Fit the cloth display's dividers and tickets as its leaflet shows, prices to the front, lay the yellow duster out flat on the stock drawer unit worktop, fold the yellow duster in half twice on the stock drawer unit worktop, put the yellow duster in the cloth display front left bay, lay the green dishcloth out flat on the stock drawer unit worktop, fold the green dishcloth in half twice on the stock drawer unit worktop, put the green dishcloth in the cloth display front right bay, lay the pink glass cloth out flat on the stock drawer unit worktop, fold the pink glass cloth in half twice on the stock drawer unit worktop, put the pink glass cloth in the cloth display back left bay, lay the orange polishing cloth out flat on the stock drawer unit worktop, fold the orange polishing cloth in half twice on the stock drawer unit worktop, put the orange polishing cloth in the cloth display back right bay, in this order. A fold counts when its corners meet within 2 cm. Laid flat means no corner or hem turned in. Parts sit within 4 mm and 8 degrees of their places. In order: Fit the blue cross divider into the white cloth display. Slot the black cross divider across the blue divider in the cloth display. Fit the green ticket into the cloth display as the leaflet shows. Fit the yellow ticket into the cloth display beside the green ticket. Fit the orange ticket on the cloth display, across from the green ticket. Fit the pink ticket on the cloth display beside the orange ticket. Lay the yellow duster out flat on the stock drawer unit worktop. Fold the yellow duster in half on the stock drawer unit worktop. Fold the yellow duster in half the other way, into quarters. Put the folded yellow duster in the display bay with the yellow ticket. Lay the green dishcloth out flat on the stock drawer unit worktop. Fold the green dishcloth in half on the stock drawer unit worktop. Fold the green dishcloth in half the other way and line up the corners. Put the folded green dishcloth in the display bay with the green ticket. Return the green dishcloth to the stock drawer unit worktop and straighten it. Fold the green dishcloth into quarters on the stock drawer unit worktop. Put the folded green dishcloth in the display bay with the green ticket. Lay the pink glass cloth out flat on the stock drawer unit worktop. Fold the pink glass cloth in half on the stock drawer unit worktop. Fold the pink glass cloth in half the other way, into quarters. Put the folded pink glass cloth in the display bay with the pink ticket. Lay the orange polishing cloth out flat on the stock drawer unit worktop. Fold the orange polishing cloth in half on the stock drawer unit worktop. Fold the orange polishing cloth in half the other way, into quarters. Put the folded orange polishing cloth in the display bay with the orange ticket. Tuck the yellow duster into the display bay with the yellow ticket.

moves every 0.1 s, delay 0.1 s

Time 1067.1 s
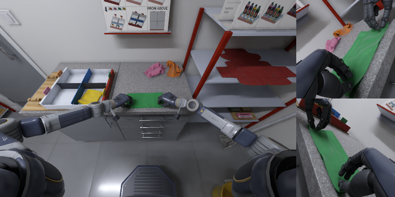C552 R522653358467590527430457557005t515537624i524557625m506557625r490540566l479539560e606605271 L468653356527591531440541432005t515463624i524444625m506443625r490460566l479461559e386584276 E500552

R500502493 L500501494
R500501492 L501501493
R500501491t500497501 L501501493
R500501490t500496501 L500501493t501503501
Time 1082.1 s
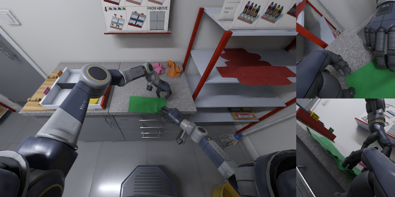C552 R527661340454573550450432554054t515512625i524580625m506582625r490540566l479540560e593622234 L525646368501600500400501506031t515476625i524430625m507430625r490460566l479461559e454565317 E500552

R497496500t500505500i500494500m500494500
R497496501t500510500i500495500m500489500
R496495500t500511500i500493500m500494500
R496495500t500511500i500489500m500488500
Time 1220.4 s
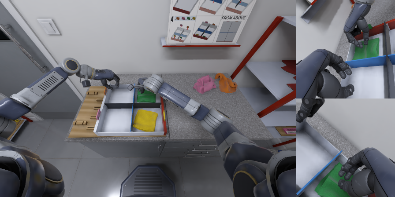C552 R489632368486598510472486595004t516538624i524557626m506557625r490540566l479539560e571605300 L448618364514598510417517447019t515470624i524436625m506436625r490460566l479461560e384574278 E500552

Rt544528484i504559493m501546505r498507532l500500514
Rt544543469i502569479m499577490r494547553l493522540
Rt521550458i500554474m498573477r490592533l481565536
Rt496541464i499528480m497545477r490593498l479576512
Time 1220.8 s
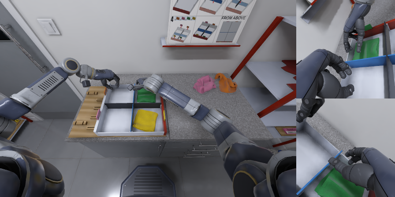C552 R489632368486598510472486595037t569580595i527630610m506632621r483585621l472562601e571605300 L449618364514598510417517447019t515470624i524436625m506436625r490460566l479461560e384574278 E500552

Rt489523480i499510491m498517486r500558478l487556489
Rt493507495i499502497m499503497r502520485l498518491
Rt497496506i501494505m500477514r503495504l500504497
Rt494489513i502487511m501421514r504446521l503482510
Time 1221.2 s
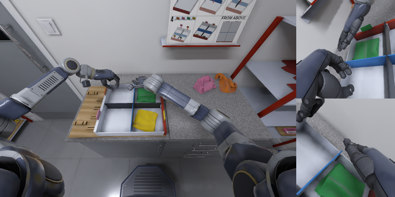C552 R489632368486598511472486595026t558601576i526638604m504647609r482642600l459616592e571605300 L448618364514598510417517447019t515470624i524436625m506436625r490460566l479461560e384574278 E500552

Rt485483516i502478515m501397475r507403496l512440506
Rt479482513i502481510m501424440r507411454l518424474
Rt482487507i501488505r506453442l513446453
Rt490494501i500496501l508483459
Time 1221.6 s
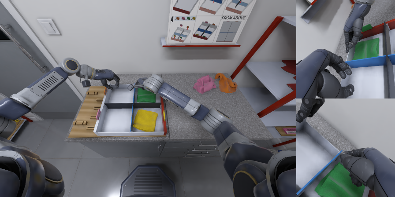C552 R489632368486598510472486595000t536581595i529609623m505540571r491537573l476537573e571605300 L448618364514598510417517447019t515470624i524436625m506436625r490460566l479461560e384574278 E500552

Rt497498499i500501499m500500494l503499485
Rt500498499i500503498m500500498r500501494l501501495
R501501499
R500503499499500500500t500499500r500500498l500500498
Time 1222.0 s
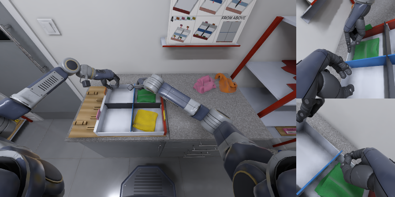C552 R489632368486598511472486595000t534578594i528606624m505540564r490538559l478538555e571605300 L448618364514598510417517447019t515470624i524436625m506436625r490460566l479461560e384574278 E500552

R499504500498501500500t499500500r500500499l500500499
R499504501498501500500
R500504500
R500505500499500500500
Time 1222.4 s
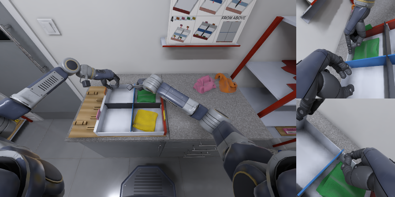C552 R488634368486599508473489596000t533578594i528606624m505540564r491538559l478538554e570605301 L449618364514598510417517447019t515470624i524436625m506436625r490460566l479461560e385574278 E500552

R499505500498501499500
R499505500
R499504500499501500500
R500505500498500500500
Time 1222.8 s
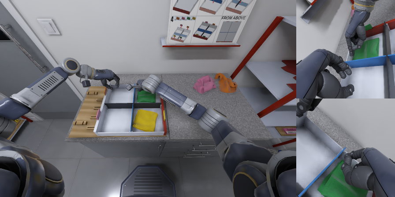C552 R487637369487599506474491596000t533578594i528606624m505540564r491538558l478538554e568605301 L449618364514598510417517447019t515470624i524436625m506436625r490460566l479461560e385574278 E500552

R500505500498500500500
R500504500499501500500
R499504500499501500500
R499505500
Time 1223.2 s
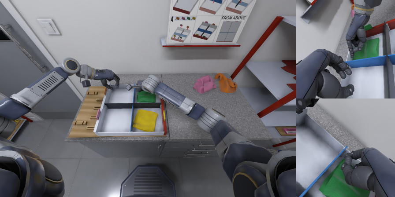C552 R487639369488599503475494597000t533578594i528606624m505540564r491538558l478538554e567605301 L448618364514598510417517447019t515470624i524436625m506436625r490460566l479461560e384574278 E500552

R500505499499500500500
R500505499
R500505499
R500505499
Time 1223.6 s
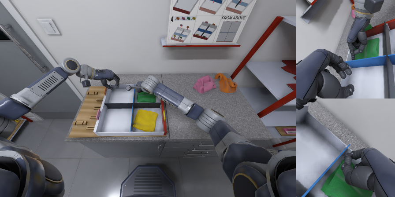C552 R486642369488599502475495597000t533578594i528606624m505540564r491538558l478538554e566605301 L449618364514598510417517447019t515470624i524436625m506436625r490460566l479461560e385574278 E500552

R500505500
R500505500
R500504499
R501504499
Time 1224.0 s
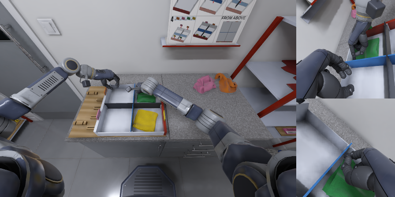C552 R486644369488599502475495597000t533578594i528606624m505540564r491538558l478538554e565606301 L449618364514598510417517447019t515470624i524436625m506436625r490460566l479461560e385574278 E500552

R501505499
R500505499
R500504499
hold
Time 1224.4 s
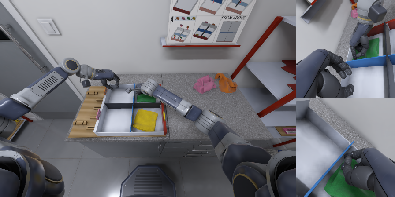C552 R485647370488599502475495597000t533578594i528606624m505540564r491538558l478538554e565607300 L449618364514598510417517447019t515470624i524436625m506436625r490460566l479461560e384574278 E500552

R501500499
hold
hold
R501503502
R501507506e497496504
